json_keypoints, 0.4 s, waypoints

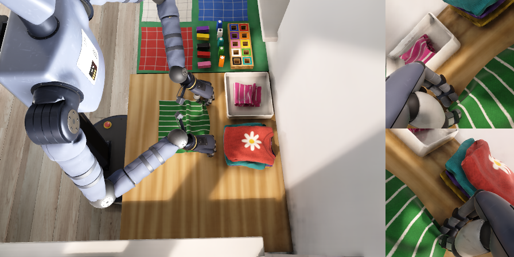R 476 -132 776, 3 1 -100, 99 15 4, 0, tips 14 34 125, 21 49 125, 4 51 126, -13 54 122, -28 53 110. L 479 74 775, 2 0 -100, -99 14 -2, 10, tips 15 -31 124, 21 -57 125, 4 -55 125, -13 -51 121, -28 -54 110. Base. Camera 403 -534 1985, 2 37 -93, 100 -3 1
{"right": {"points": [471.7, -133.1, 896.1, 465.8, -133.4, 775.8, 486.0, -130.4, 776.6], "thumb": [14.5, 34.4, 125.1], "index": [20.9, 48.6, 124.9], "middle": [4.4, 51.0, 125.8], "ring": [-12.6, 53.9, 121.8], "little": [-28.1, 53.2, 109.7]}, "left": {"points": [476.7, 74.3, 895.3, 464.2, 76.1, 775.0, 494.3, 72.0, 775.7], "thumb": [14.8, -30.7, 124.2], "index": [20.9, -56.9, 125.4], "middle": [4.2, -55.4, 125.3], "ring": [-12.7, -50.5, 121.4], "little": [-27.8, -54.4, 109.7]}, "base": [0.0, 0.0, 0.000]}

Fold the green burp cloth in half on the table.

{"right": {"points": [472.1, -134.0, 892.1, 466.2, -134.4, 771.8, 486.0, -131.5, 772.5], "thumb": [18.6, 66.7, 111.2], "index": [18.9, 33.3, 117.7], "middle": [4.4, 41.3, 121.4], "ring": [-12.6, 47.9, 121.8], "little": [-27.1, 49.7, 108.7]}, "left": {"points": [477.7, 74.8, 892.7, 470.1, 76.0, 772.5, 490.0, 73.3, 772.9], "thumb": [15.0, -38.2, 124.2], "index": [20.9, -48.0, 125.1], "middle": [4.2, -47.3, 125.4], "ring": [-12.6, -47.4, 121.8], "little": [-27.5, -49.3, 109.6]}, "base": [0.2, 0.0, 0.000]}
